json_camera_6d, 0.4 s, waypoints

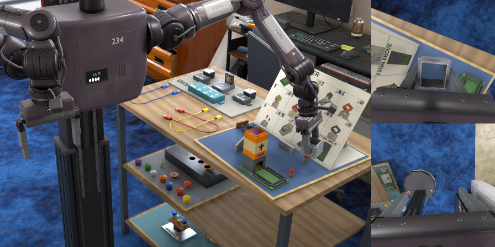R -312 52 1257, -2 88 48, -85 24 -48, 110. L 435 78 1867, 18 91 36, -59 39 -70, 57. Base. Camera 1861, 2 -88 -48
{"right": {"position": [-0.312, 0.052, 1.257], "rotation": [0.531, 0.415, -0.739, -0.847, 0.236, -0.476], "gripper": 0.110}, "left": {"position": [0.435, 0.078, 1.867], "rotation": [0.786, 0.092, -0.611, -0.592, 0.395, -0.703], "gripper": 0.057}, "base": [0.000, 0.000, 0.000]}

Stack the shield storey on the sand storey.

{"right": {"position": [-0.312, 0.052, 1.258], "rotation": [0.531, 0.414, -0.739, -0.847, 0.237, -0.475], "gripper": 0.110}, "left": {"position": [0.385, 0.012, 1.834], "rotation": [0.964, -0.096, -0.246, -0.165, 0.509, -0.845], "gripper": 0.054}, "base": [0.000, 0.000, 0.001]}
